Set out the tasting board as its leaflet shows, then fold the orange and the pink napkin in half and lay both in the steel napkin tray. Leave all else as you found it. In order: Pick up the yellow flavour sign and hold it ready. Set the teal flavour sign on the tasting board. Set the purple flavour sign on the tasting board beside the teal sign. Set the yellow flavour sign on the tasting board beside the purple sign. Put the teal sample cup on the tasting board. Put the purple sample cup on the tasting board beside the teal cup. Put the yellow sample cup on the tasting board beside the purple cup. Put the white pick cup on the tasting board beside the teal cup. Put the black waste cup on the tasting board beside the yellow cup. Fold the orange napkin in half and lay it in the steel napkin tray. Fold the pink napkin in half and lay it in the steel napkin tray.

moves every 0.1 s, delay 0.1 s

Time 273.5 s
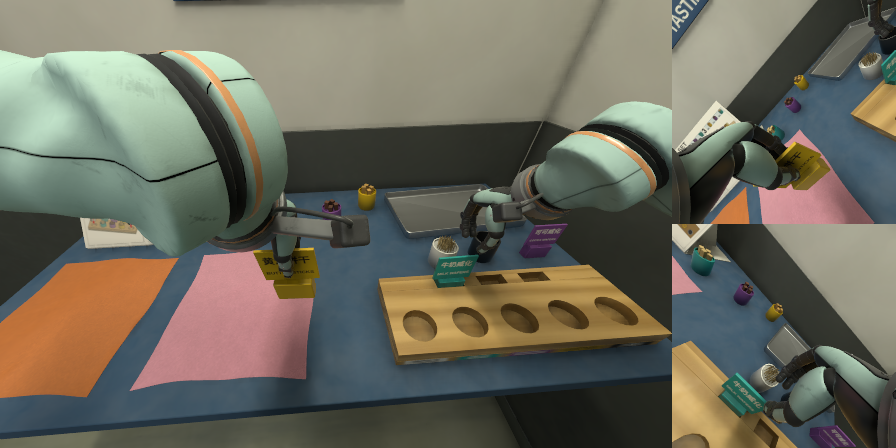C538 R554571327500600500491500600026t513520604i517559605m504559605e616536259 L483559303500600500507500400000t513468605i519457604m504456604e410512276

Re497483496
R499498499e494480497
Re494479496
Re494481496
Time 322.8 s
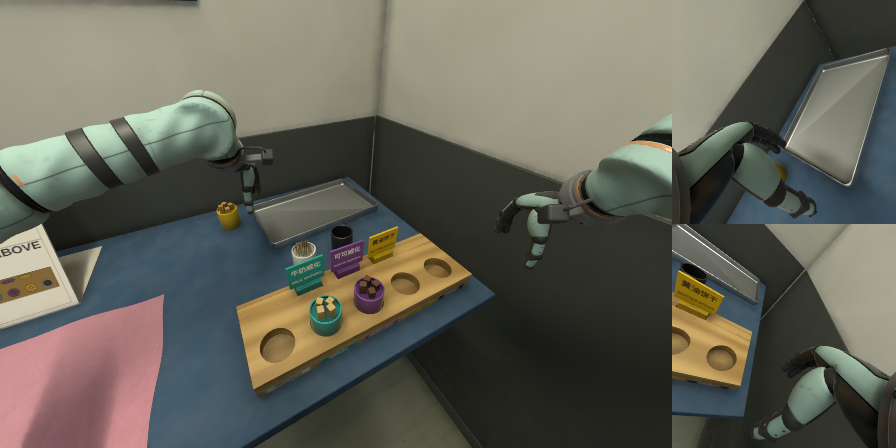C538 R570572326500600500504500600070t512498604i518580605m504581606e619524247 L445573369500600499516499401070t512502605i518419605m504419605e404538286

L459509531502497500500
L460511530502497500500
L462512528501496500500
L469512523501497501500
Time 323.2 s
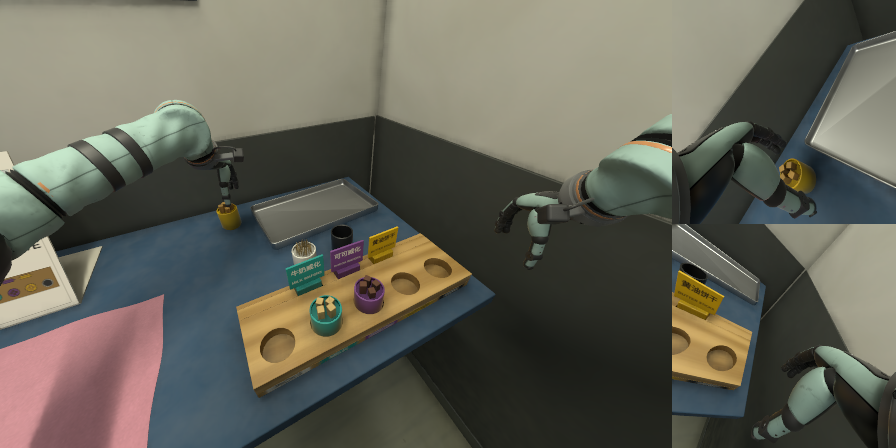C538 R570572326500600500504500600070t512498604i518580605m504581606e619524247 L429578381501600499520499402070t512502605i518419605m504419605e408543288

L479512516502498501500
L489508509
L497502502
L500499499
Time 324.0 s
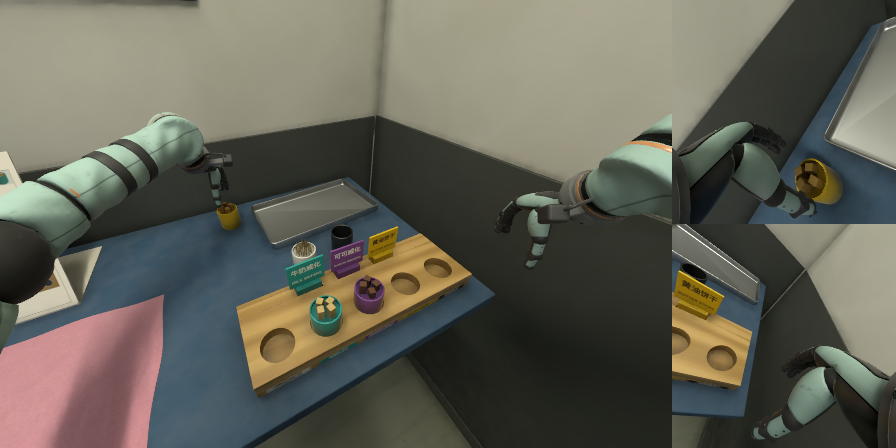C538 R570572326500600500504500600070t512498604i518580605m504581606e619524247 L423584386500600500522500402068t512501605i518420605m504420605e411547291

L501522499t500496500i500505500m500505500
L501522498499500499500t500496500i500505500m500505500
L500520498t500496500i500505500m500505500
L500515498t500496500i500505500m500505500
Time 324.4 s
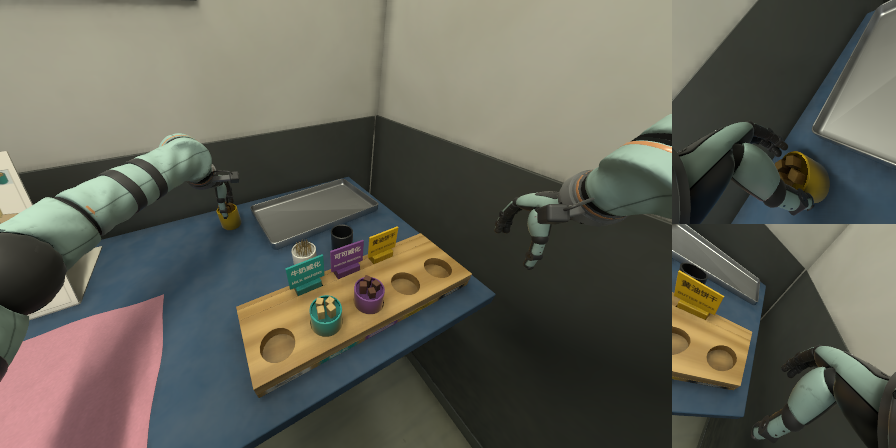C538 R570572326500600500504500600070t512498604i518580605m504581606e619524247 L423595387501600499522499402056t513496605i518427605m504427605e411552291

L500507498t500496500i500505500m500505500
Lt500501500i500505500m500505500
Li500505500m500505500
Li500505500m500505500
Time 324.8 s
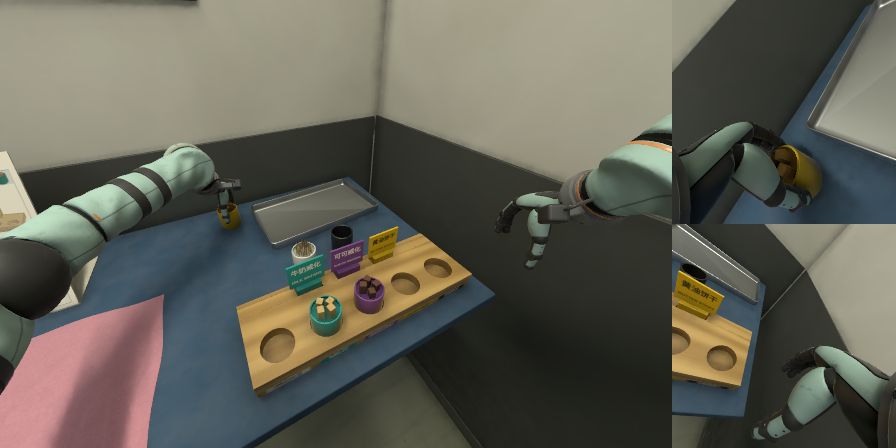C538 R570572326500600500504500600070t512498604i518580605m504581606e619524247 L423597387501600499522499402050t512495605i518433605m504433605e411553291

Li500505500m500505500
Li500505500m499500500
Lt501489500i500505499m500502499
Lt501478499i500510498m500505499
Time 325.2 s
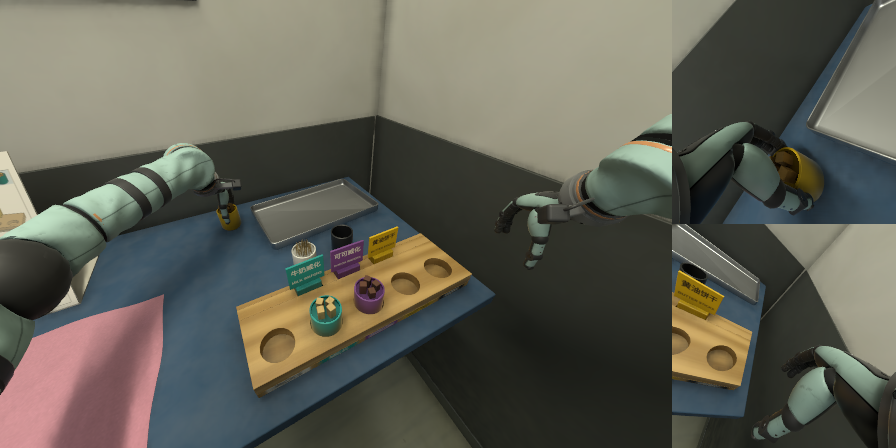C538 R570572326500600500504500600070t512498604i518580605m504581606e619524247 L423597387501600499522499402048t512497605i518437605m503435605e411553291

Lt502469496i499516496m500509498
Lt502472496
Lt502471494i499518495m500511497
Lt502472495
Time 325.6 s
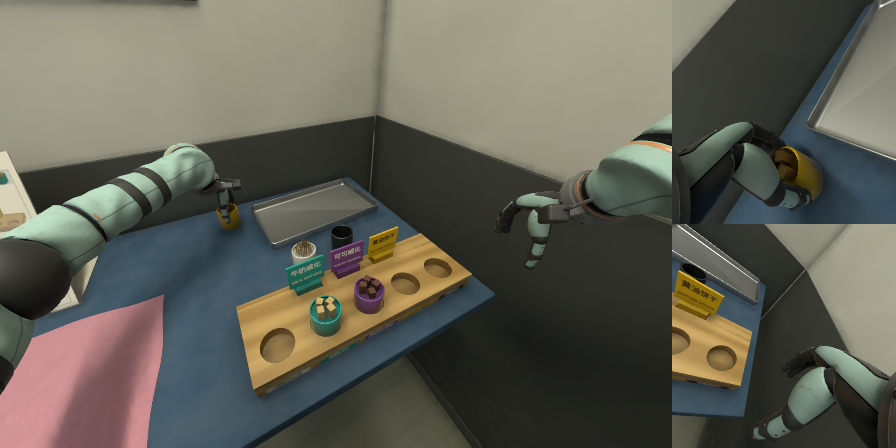C538 R570572326500600500504500600070t512498604i518580605m504581606e619524247 L423597387501600499522499402044t513493605i518436605m503436605e411553291

hold
hold
L501498497
hold
hold
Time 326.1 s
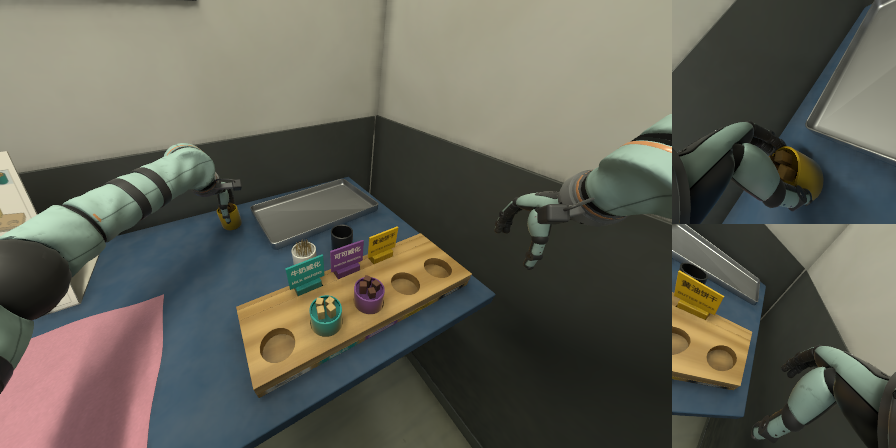C538 R570572326500600500504500600070t512498604i518580605m504581606e619524247 L423597386501600499522499402044t513494605i518437605m503436605e411553291

hold
R509498498 L501491497
R520498498 L505483495
R526498497 L516478488
R527499497 L528476482500502500500e496486497
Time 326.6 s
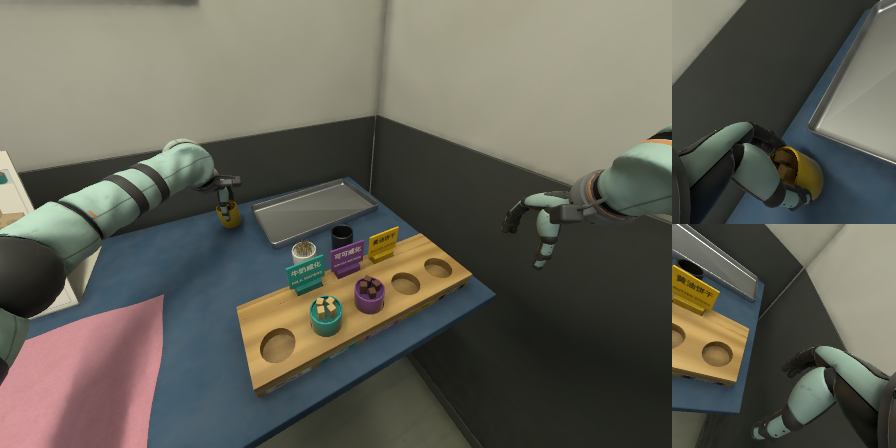C538 R577572326500600500504500600070t512498604i518580605m504581606e622525242 L427591384500600500522499402044t513494605i518437605m503436605e409550290

R522499498 L535476479500503500500
R516499498 L539477477500503500500t501471495i499518496
R508499499 L541478477500503500500
L542479476499503500500
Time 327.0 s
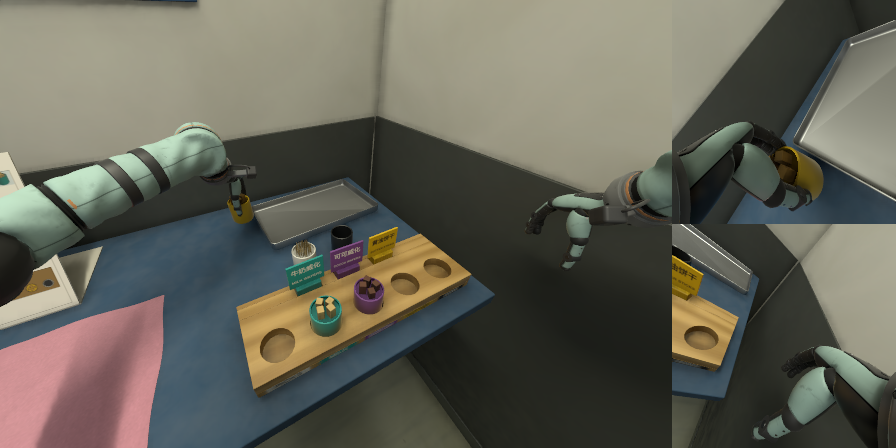C538 R584572326500600500504500600070t512498604i518580605m504581606e624527239 L441583377500600500518500402044t513494605i518437605m503436605e407544289

L541479475499503499500
L542480475500503499500
L543481475499503500500
L543482476499503500500e520486505
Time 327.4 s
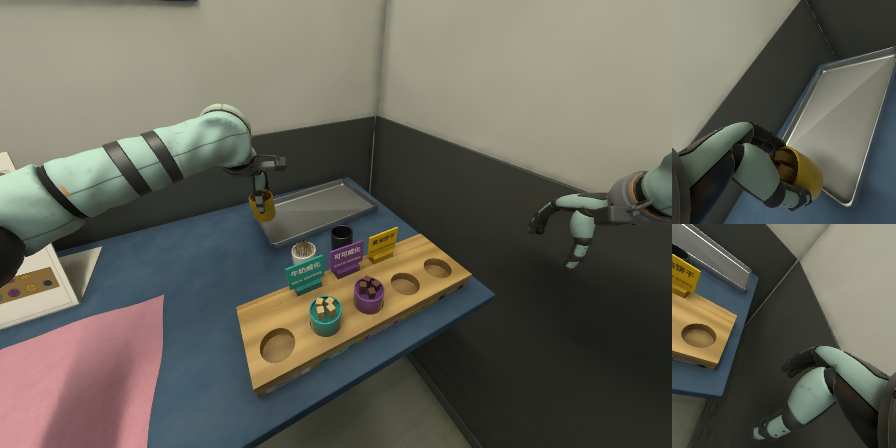C538 R585572326500600500504500600070t512498604i518580605m504581606e624527239 L460575367500600500514500401044t513494605i518437605m503436605e412538289

R500498499 L543483476500504500500e520486504
L542484475500504500500
L542486474499503499500
L543487475499503499500t500472495m501510497
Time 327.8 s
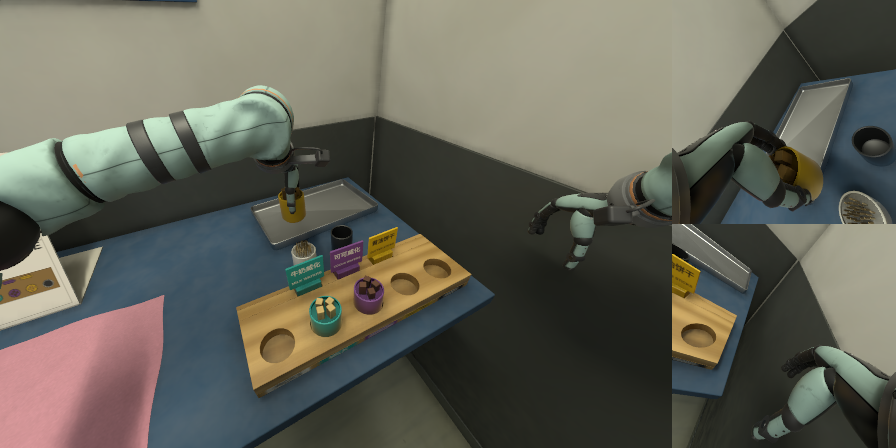C538 R585573326500600500504500600070t512498604i518580605m504581606e624527239 L479568356500600500508500400044t513494605i518437605m503436605e420532291

L543489475500503500500
L543491474500503500500
L543493474500503500500
L542496475500504500500
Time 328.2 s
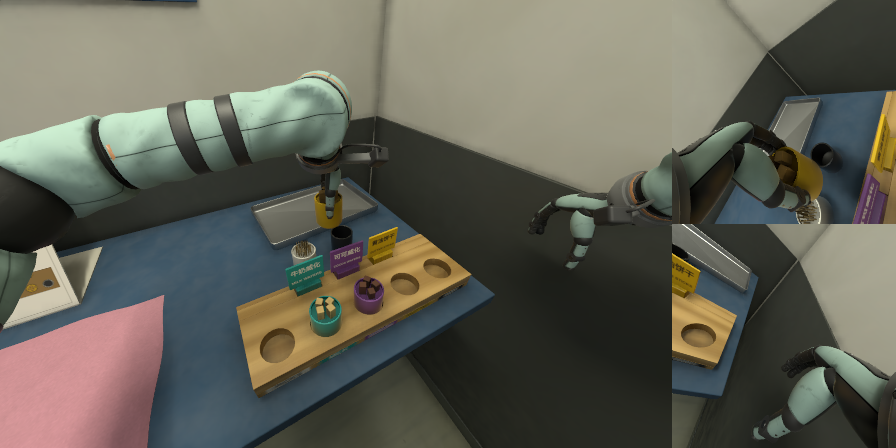C538 R585573326500600500504500600070t512498604i518580605m504581606e624527239 L499565346500600500504500400044t511494605i518437605m503436605e433527292

L542501475500504499500
L542506475500503499500
L540514476500503499500
L536522478500503500500
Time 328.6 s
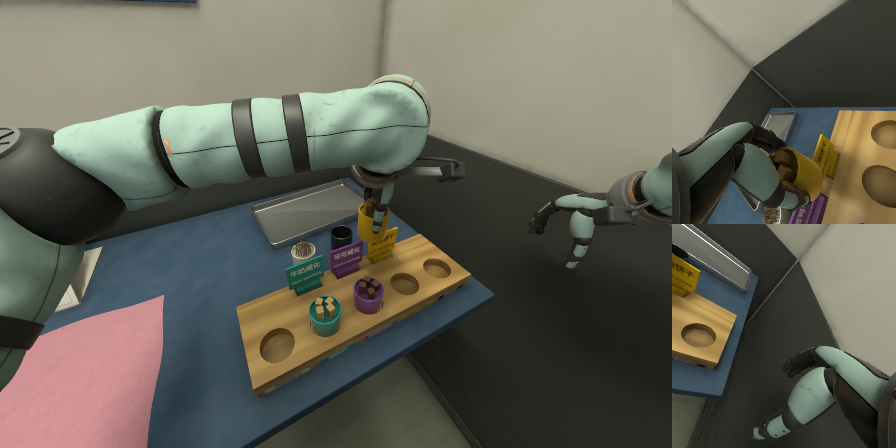C538 R584573326500600500504500600070t512498604i518580605m504581606e624527239 L521568334500600500498500400044t511494605i518437605m503436605e447527292

L526530484500502500500
L517535489
L508530493500501499500
L502521496t503471495
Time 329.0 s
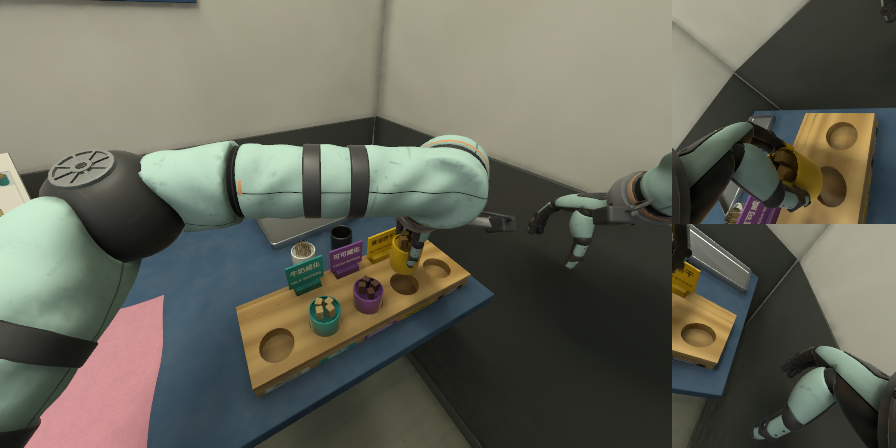C538 R584573326500600500504500600070t512498604i518580605m504581606e623527239 L530583329500600500496500400044t511494605i518437605m503436605e454534293

L500510498
hold
hold
hold
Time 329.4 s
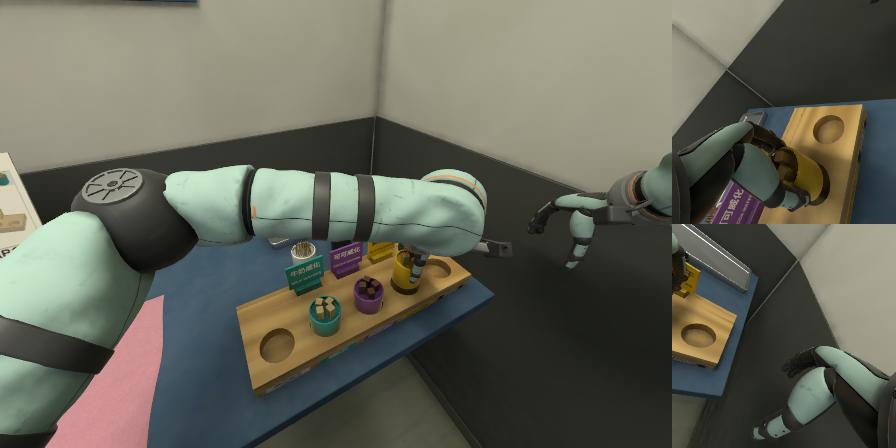C538 R584572326500600500504500600070t512498604i518580605m504581606e623527239 L530586329500600500496500400044t512494605i518437605m503436605e455535294

hold
hold
R498498498 L498498500
L497499500
hold
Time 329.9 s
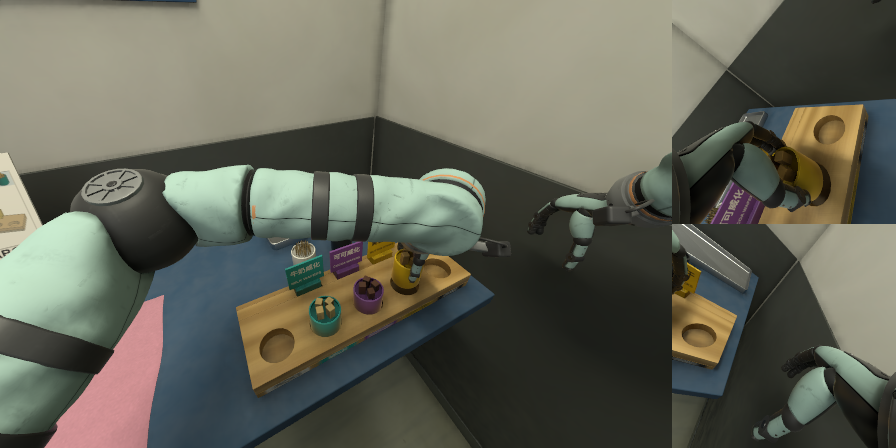C538 R584573326500600500504500600070t512498604i518580605m504581606e624527239 L530586329500600500496500400044t512494605i518437605m503436605e454535294

hold
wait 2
L500500497499500499500
L500502497
L499503498
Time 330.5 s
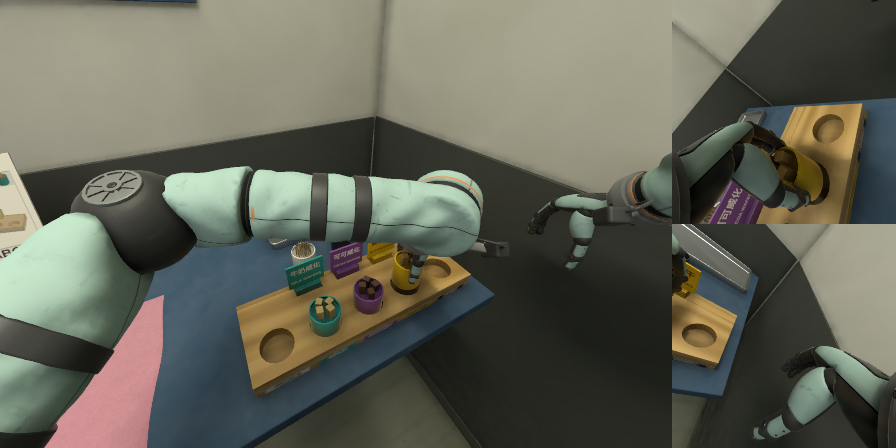C538 R584573326500600500504500600070t512498604i518580605m504581606e624527239 L530587329501600499496499400044t512494605i518437605m503436605e454536294

L499503499
L499503499
L499504499
L499504499
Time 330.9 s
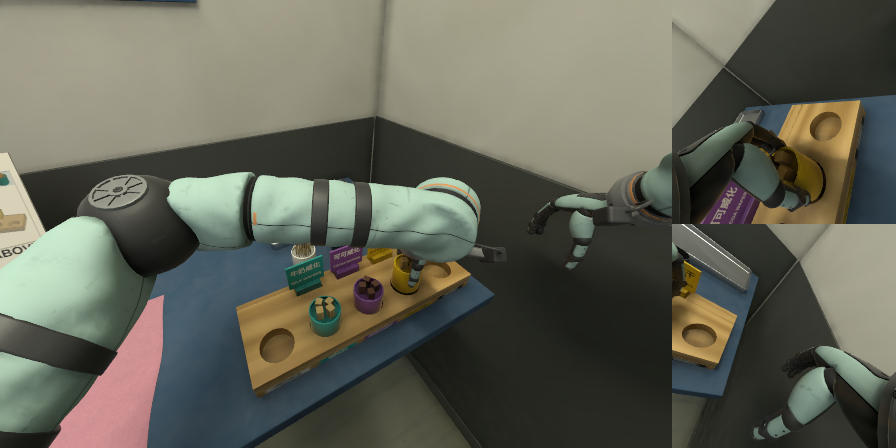C538 R584573326500600500504500600070t512498604i518580605m504581606e624527239 L530589329501600499496499400044t512494605i518437605m503436605e454537294

L499504499
L499504498
L499504498
L499504499
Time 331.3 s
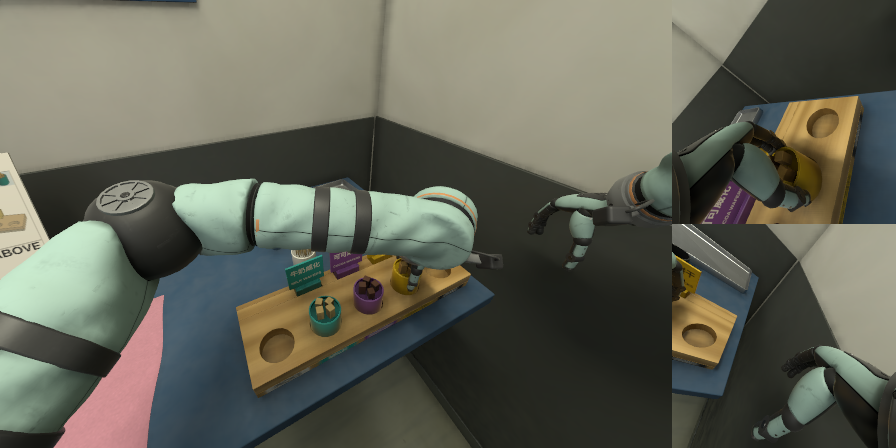C538 R584573326500600500504500600070t512498604i518580605m504581606e624527239 L530592329501600499496499400044t512494605i518437605m503436605e454539294

L499503499
hold
hold
hold
L499499499t502485499i500509498m501505499
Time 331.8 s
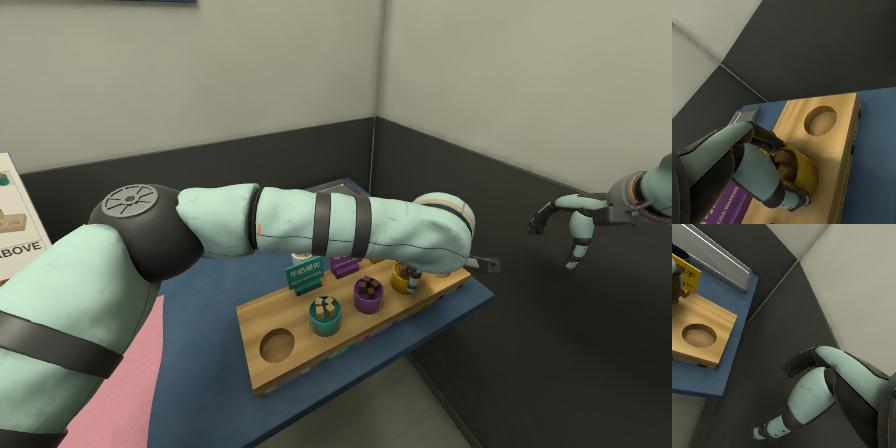C538 R584573326500600500504500600070t512498604i518580605m504581606e624527239 L530593329501600499496499400044t512494605i518437605m503436605e454540295

Lt500499500i500501500m500501500
Lt500501500i500499500m500499500
Lt499501500i500498500m500498500
Lt500501500i500498500m500497500
Lt500502500i500497500m500497500
Lt500507500i500488500m500489500
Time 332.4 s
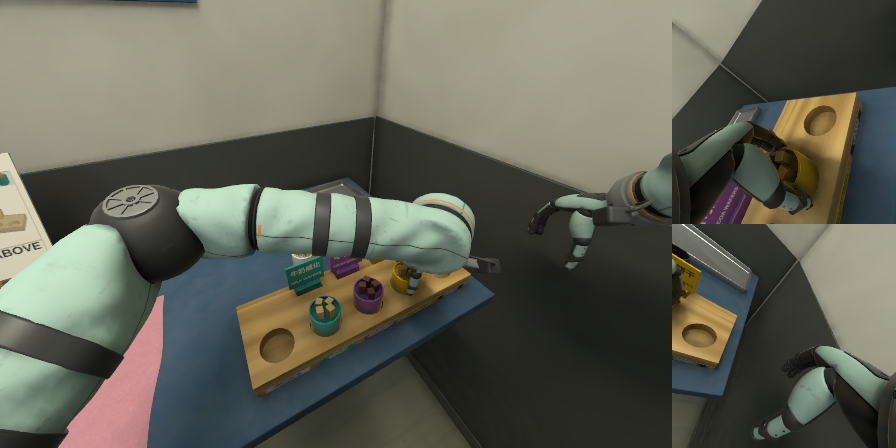C538 R584573326500600500504500600070t512498604i518580605m504581606e624527239 L530593329501600499496499400050t512497605i518434605m503433605e454540295

Lt500509500i500485500m500487500
Lt501506500
Lt501500500
Lt501497500i500499500
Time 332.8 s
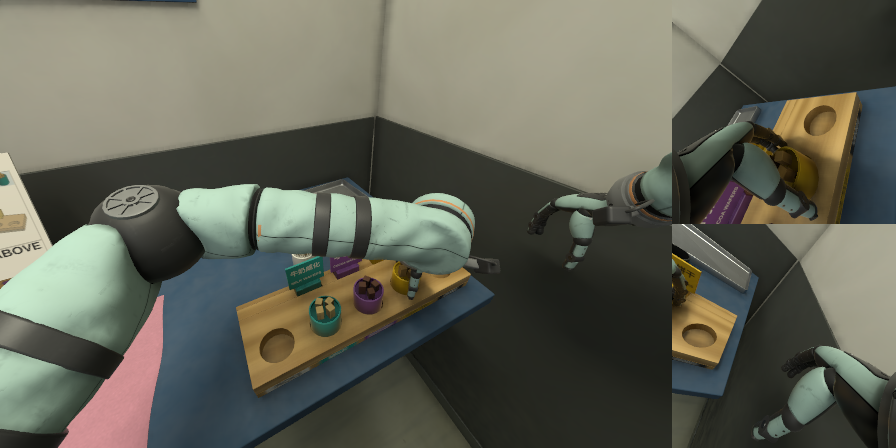C538 R584573326500600500504500600070t512498604i518580605m504581606e624527239 L530593329501600499496499400071t512504605i518419606m503420605e454540295

hold
L498491499
L498480499
L497469499
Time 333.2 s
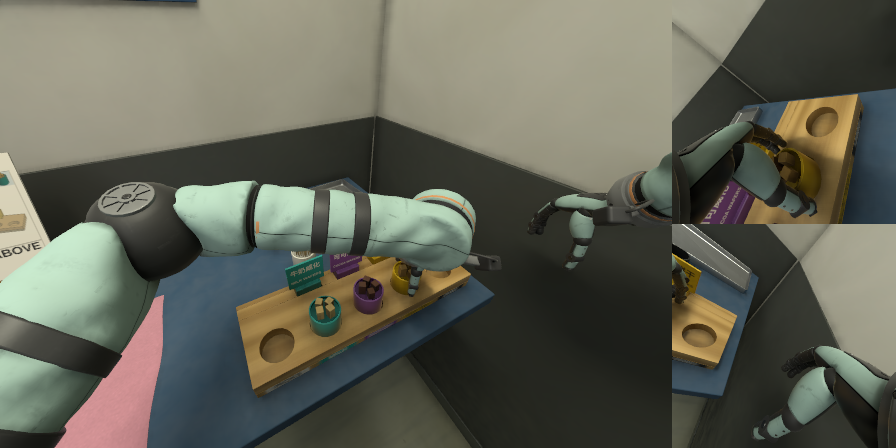C538 R584573326500600500504500600070t512498604i518580605m504581606e624527239 L530589329501600499496499400069t513502605i518419606m503420605e454537294

L494462501
L484462504
L469469509
L459478513
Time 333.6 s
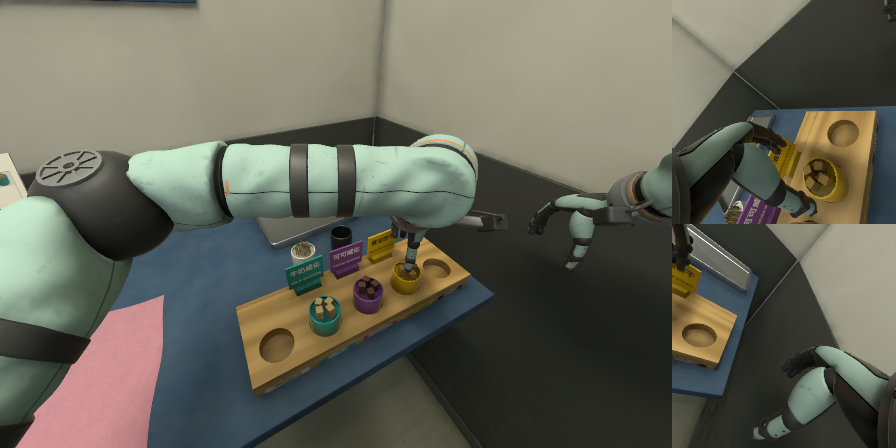C538 R584573326500600500504500600070t512498604i518580605m504581606e623527239 L520573332501600499496499400070t513502605i518419606m503420605e446530293

L455485515500500501500
L453492516
L453497516
L453502516
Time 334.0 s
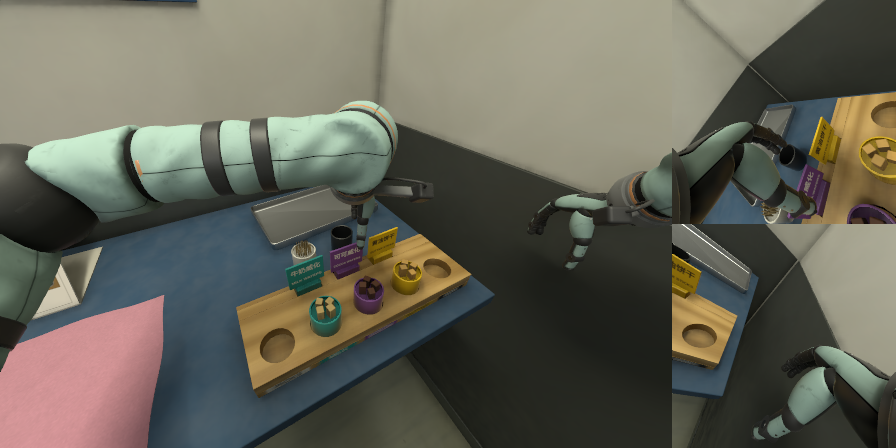C538 R584573326500600500504500600070t512498604i518580605m504581606e624527239 L502571338501600499496499400070t513502605i518419606m503420605e429530292

L453506515
L456511514501500501500
L461517513
L471520509
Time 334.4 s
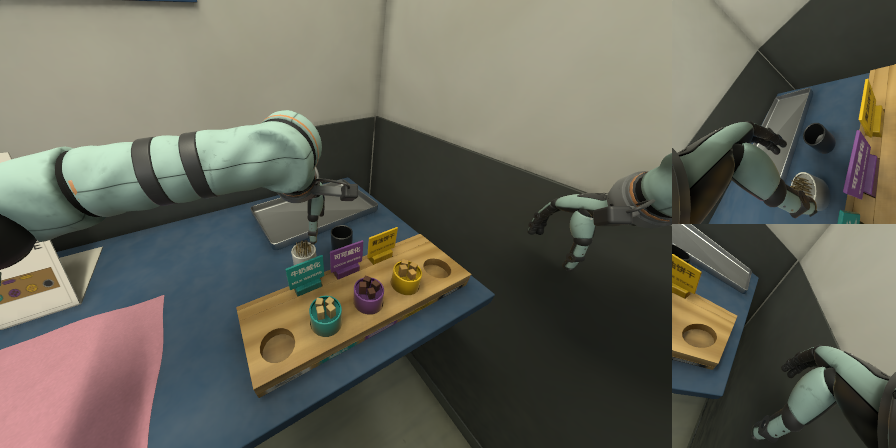C538 R584572326500600500504500600070t512498604i518580605m504581606e624527239 L483576345500600500496500400070t513502605i518419606m503420605e413536290

L483519505
L492513502
hold
hold
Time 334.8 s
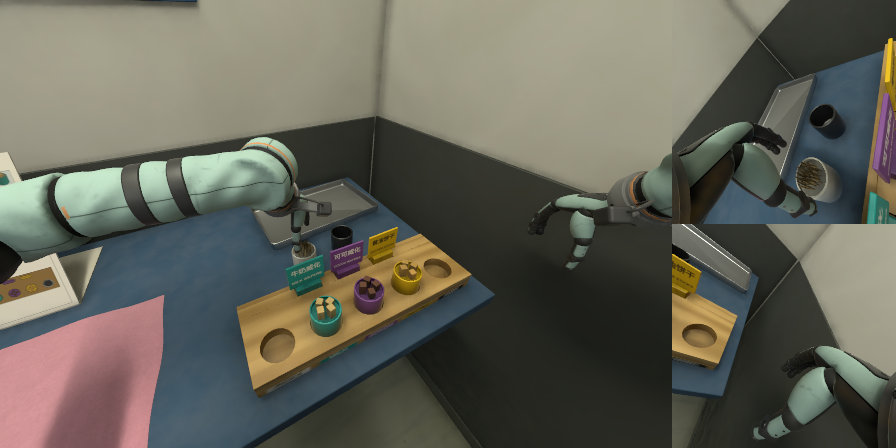C538 R584572326500600500504500600070t512498604i518580605m504581606e624527239 L478583346500600500496500400070t513502605i518419606m503420605e410539289

hold
R499498499
L500499499
hold
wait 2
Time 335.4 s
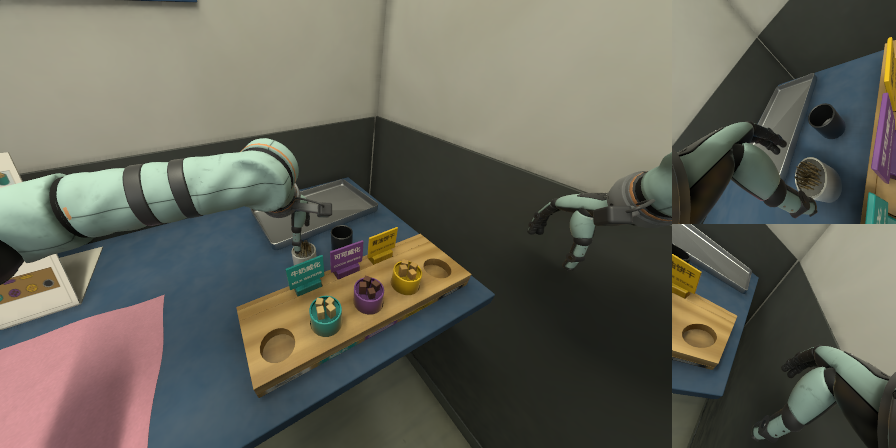C538 R584572326500600500504500600070t512498604i518580605m504581606e624527239 L479583347500600500496500400070t513502605i518419606m503420605e410539289

L500508499t500496500i500504500m500505500
L500518499
L500522499t500496500i500504500m500505500
L500522499t500496500i500504500m500505500
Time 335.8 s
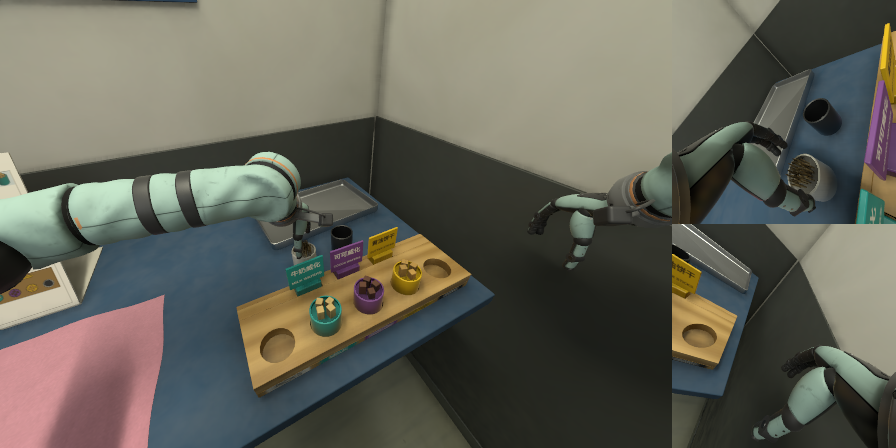C538 R584572326500600500504500600070t512498604i518580605m504581606e624527239 L479590347500600500496500400062t513498605i518423606m503425605e410543290

L499520498t500496500i500504500m500505500
L499516498t500496500i500504500m500505500
L499508499t500496500i500504500m500505500
L499501499t500496500i500504500m500505500
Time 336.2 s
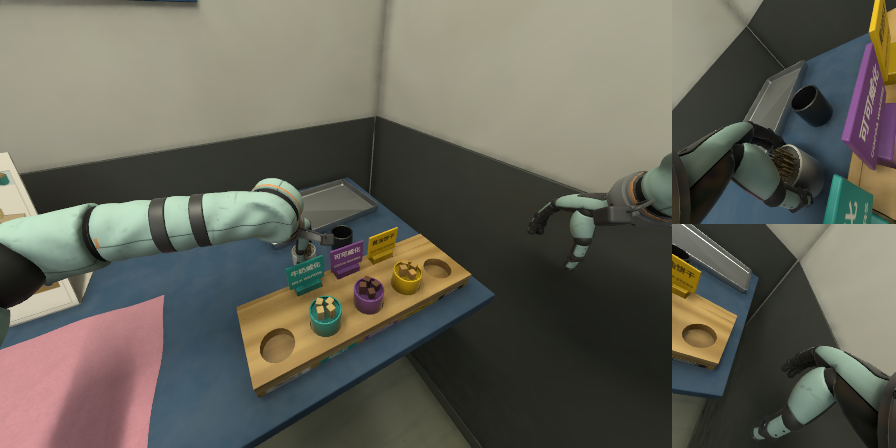C538 R584572326500600500504500600070t512498604i518580605m504581606e624527239 L479597346500600500496500400052t513494605i518428606m503430605e410547290

Lt500496500i500504500m500505500
Lt499500500i500504500m500502500
Lt500501500i500504500m501500500
Lt500496500i500502500m500502500
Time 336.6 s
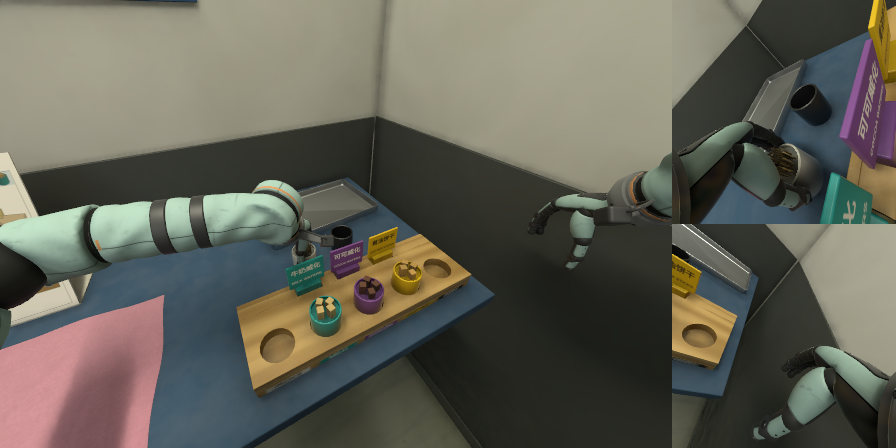C538 R584572326500600500504500600070t512498604i518580605m504581606e624527239 L479597346500600500496500400049t513494605i518432606m503433605e410547290

Lt501484499i499508499m500505499
Lt502474496i499514498m500509498
Lt502471494i499517496m500510497
Lt502471494i500519496m501511497
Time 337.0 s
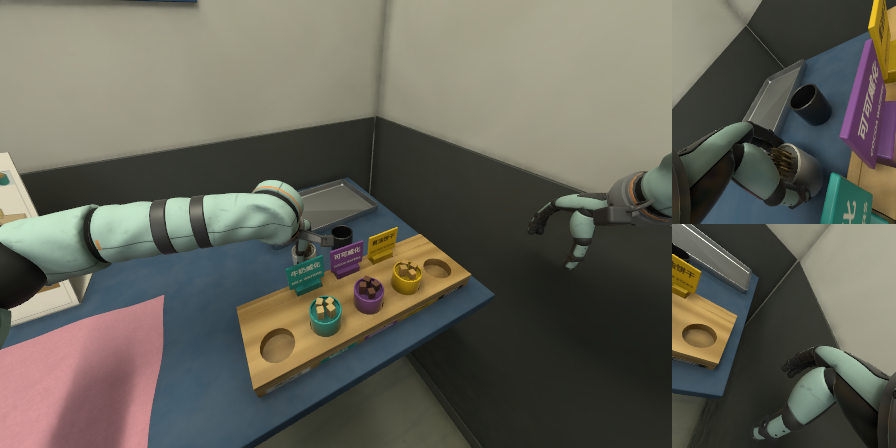C538 R584572326500600500504500600070t512498604i518580605m504581606e624527239 L479597346500600500496500400044t513490605i518433605m503434605e410547290

Lm501512497
hold
R497498500 L499496499
R485497505 L499486499
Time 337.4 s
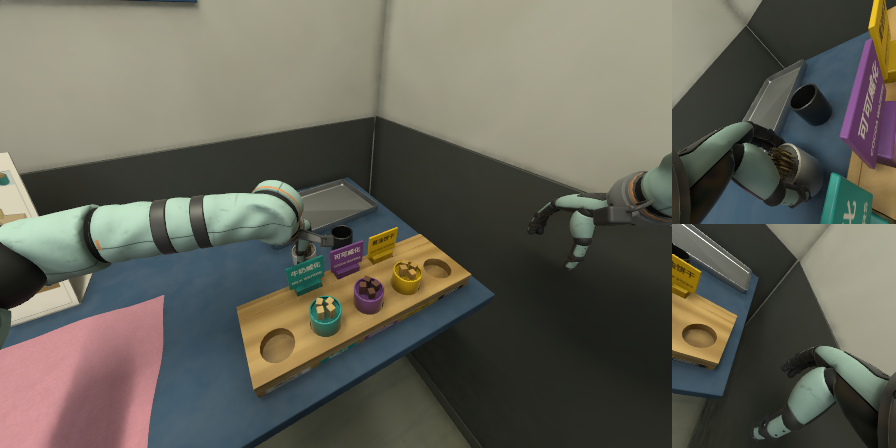C538 R584572326500600500504500600070t512498604i518580605m504581606e624527239 L479597346500600500496500400044t513491605i519433605m503434605e410547290

R471496511 L499474498
R460496515e480488533 L498462496
R453496518 L497453492500500499500
R450495519 L494451484
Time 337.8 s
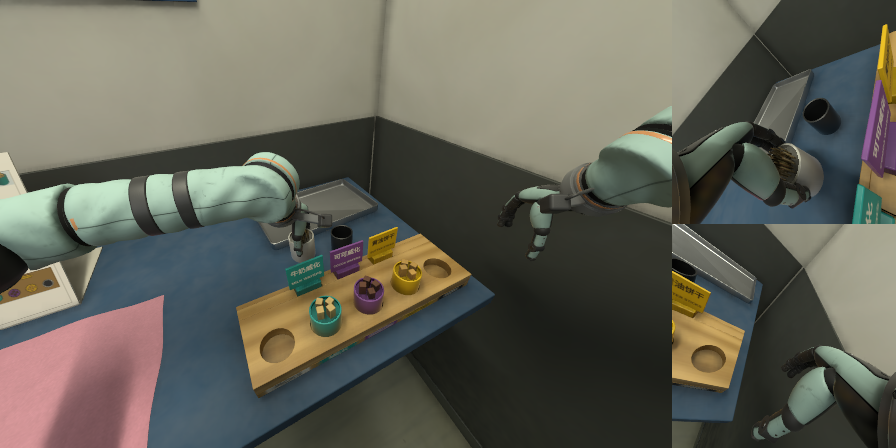C538 R568571333500600499504501600070t512498604i518580605m504581606e615522252 L478581345500600500496500400044t513491605i519433605m503434605e409539288

R450496519 L492456476
R450497519 L489463468
R450498519 L486472461
R450499519 L485484458
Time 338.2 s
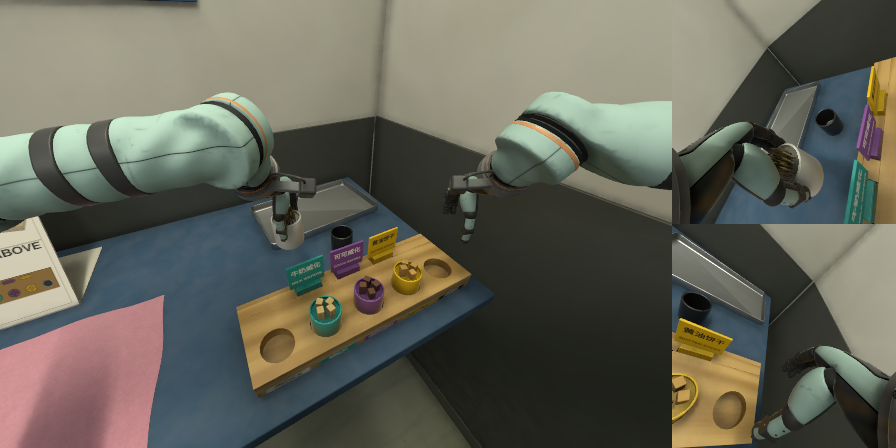C538 R545571342500600499504501600070t512498604i518580605m504581606e600519268 L474566331501600501496501400044t513491605i519433605m503434605e402529281

R450499520 L485493459
R450501520 L488498467499500501500
R451502520 L492500476
R452505520 L497500487
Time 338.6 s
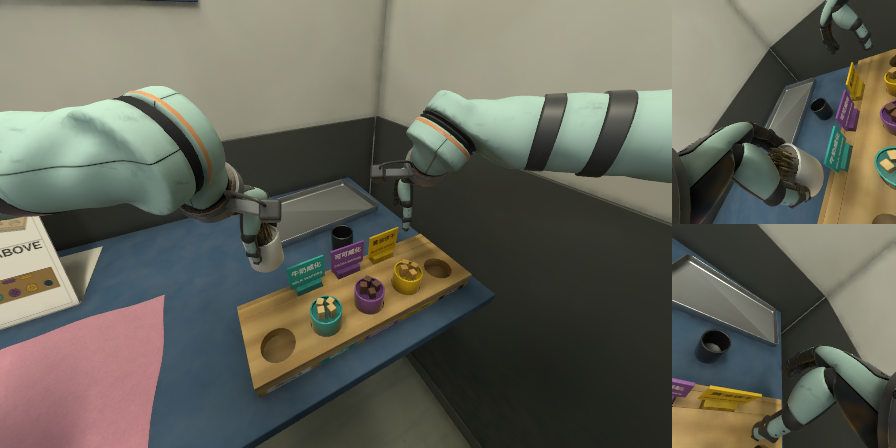C538 R523571351501600499504501600070t512498604i518580605m504581606e580520280 L469564317500600501496501400044t513491605i519433605m503434605e395525274

R453508519
R456512518
R461516516
R474518510
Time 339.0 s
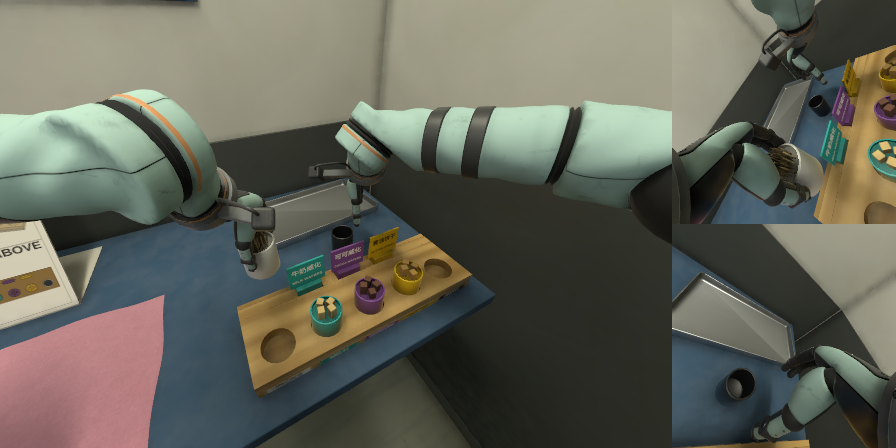C538 R501579359501600499504501600070t512498604i518580605m504581606e559526287 L469565316500600500496500400044t513491605i519433605m503434605e395525274

R488517505
R497510501
hold
hold
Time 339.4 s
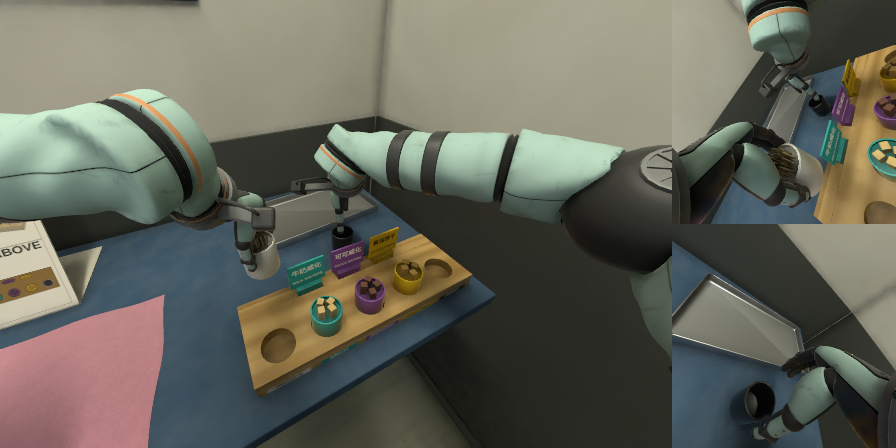C538 R499583360500600500504500600070t512498604i518580605m504581606e555530288 L469564316500600500496500400044t513491605i519433605m503434605e395525274

hold
L500499499
R501499499
R502499499
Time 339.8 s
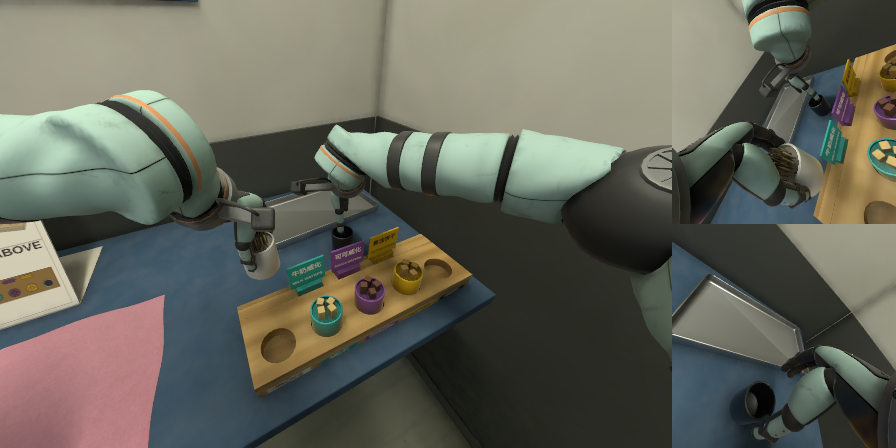C538 R499583360500600500504500600070t512498604i518580605m504581606e556530288 L469565316500600500496500400044t513491605i519433605m503434605e395525274

R503499499
hold
hold
R502508500t500501500i500499500m500499500
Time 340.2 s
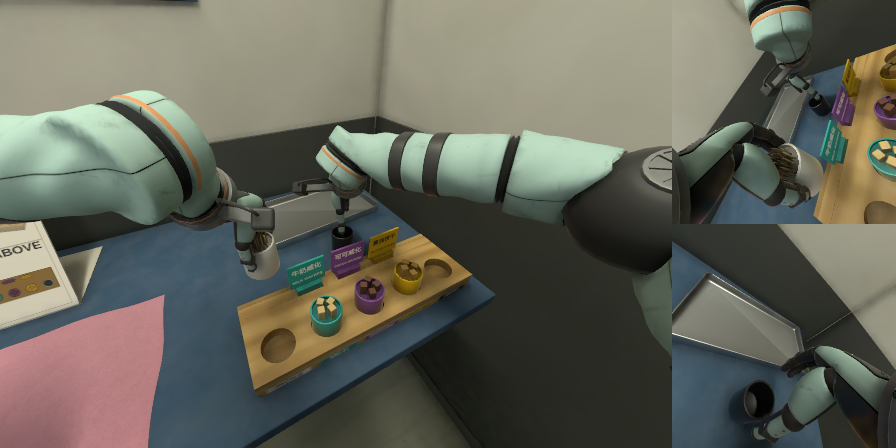C538 R500583360500600500504500600070t512498604i518580605m504581606e556530288 L469565316500600500496500400044t513491605i519433605m503434605e395525274

R502517500t500505500i500495500m500496500
R501522500
R501523499t500505500i500496500m500496500
R501520498t500505500i500495500m500495500
